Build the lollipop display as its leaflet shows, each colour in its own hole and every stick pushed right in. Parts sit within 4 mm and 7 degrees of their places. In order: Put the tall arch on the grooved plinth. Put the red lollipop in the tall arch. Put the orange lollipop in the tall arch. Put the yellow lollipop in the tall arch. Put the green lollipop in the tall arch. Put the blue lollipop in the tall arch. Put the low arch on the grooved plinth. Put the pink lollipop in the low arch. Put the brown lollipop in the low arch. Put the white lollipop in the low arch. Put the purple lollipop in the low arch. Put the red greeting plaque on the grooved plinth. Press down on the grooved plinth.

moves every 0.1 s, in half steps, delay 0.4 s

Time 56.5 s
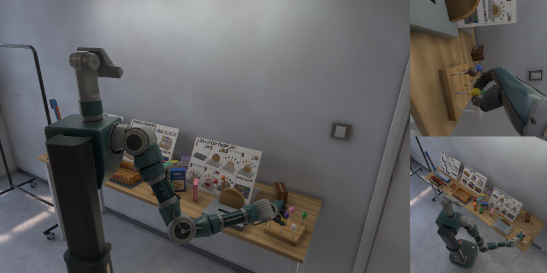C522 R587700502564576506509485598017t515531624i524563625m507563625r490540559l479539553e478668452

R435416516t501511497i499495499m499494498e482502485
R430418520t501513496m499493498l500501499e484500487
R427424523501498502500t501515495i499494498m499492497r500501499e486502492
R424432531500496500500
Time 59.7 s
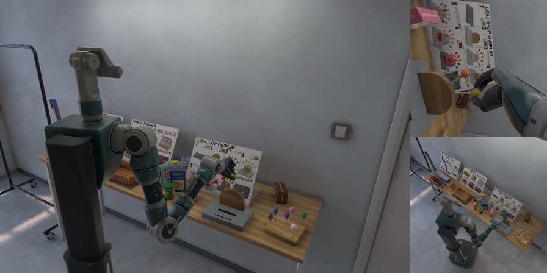C522 R536673549564575517497480598017t515531624i524563625m507563625r490543556l478541551e461677462

Rt501513496i499494498m499492497
Rt502515496i499493498m499491497
Rt501512497i499495499m500493498
R499500498t500504499i500498500m500498499
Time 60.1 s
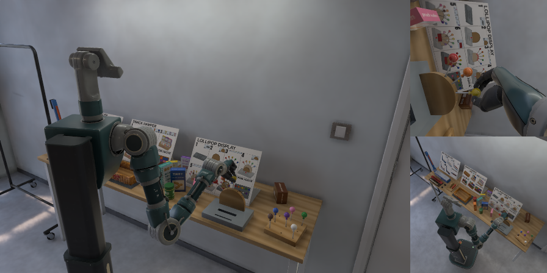C522 R536674548563576518497479598017t515531624i524563625m507563625r490543556l478541551e463676459

Rt500499500i500501500m500501500
R499500498t500498500i500501500m500501500
Rt500498500i500502500m500502500
Rt500497500i500502500m500502500
Rt500494500i500506500m500507500r500499501l500499501
Rt500492500i500508500m500508500r500500503l501498503
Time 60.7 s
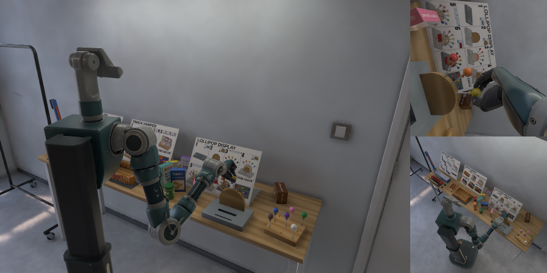C522 R537674548563576518497479598019t515530624i524565625m506565625r490543556l478541551e463676459

Ri500506500r500499505l501498505
Rr500497505
R493490498t500497500i500502500m500502500r500498505
R485470495t500494500i500505500m500505500r500499504l500501503
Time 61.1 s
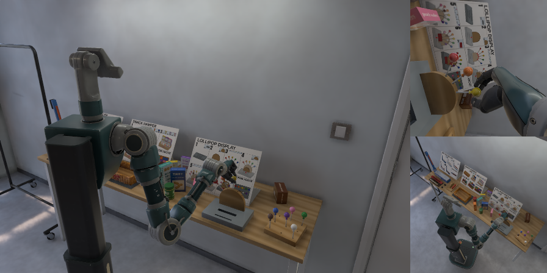C522 R537674548563576518497479598031t515524624i524570625m506571625r490542557l478540552e463676459

R497464493502502499500l500500503
R541482495503506497500r500500502
R582506497505510496500r500500502
R601520496507510497500l500500501e536492516
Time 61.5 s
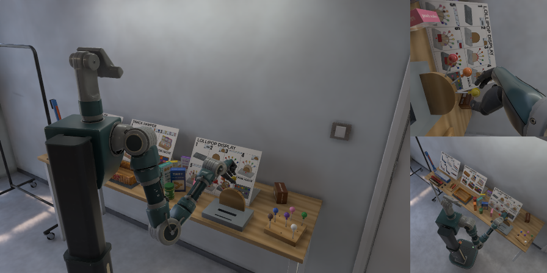C522 R535670547563576518497478598043t515518624i524576625m506576625r490540564l479540557e463676459

R602524492509510495500
R599526486509510495500
R598526476509512495500
R596526466509512495500
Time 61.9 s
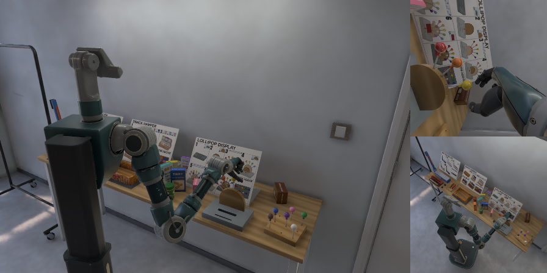C522 R550671547565574517503475597048t515515624i524578625m506578625r490540566l478539559e470674461

R592528459507510495500e537482495
R588528450506510493500
R584528440508512493500
R577528433507512495500
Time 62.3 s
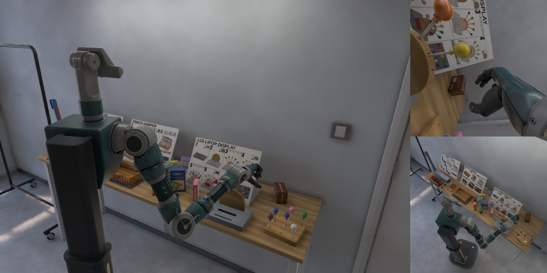C522 R573677542569571516509469595048t515515624i524578625m506578625r490540566l478539559e478671462

R573526428507512495500e535470474
R567524423507512495500e531470475
R561526428507510495500e529474485
R549526443505508496500
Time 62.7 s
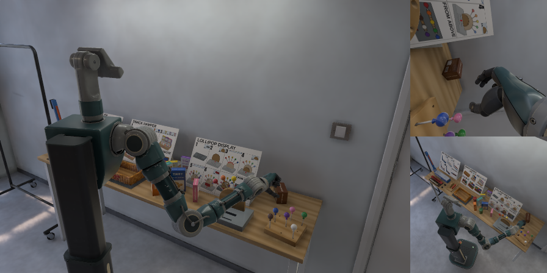C522 R592683530572568515515464592048t515515624i524578625m506578625r490540566l478539559e485666458

R539528462503506497500
R529526481
R519522493
R506512500
